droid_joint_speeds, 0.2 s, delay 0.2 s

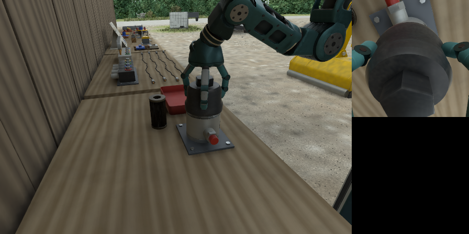R joints -56 6 112 -31 -90 -135, 327 267 140, 0 1 -100, -100 -7 0, 96, tips 0 -59 152, 48 28 152, -48 28 152. Torso joints 831. Base. Camera 13 728 364, 60 -65 -47, -74 -67 -3

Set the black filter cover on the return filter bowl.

[-0.05, 0.13, -0.18, -0.23, -0.42, 0.62, 0.45, 0.000, 0.000, 0.000, 0.000, 0.000, 0.000, 0.000, 0.000, 0.000, 0.000, 0.000, 0.000, 0.00]
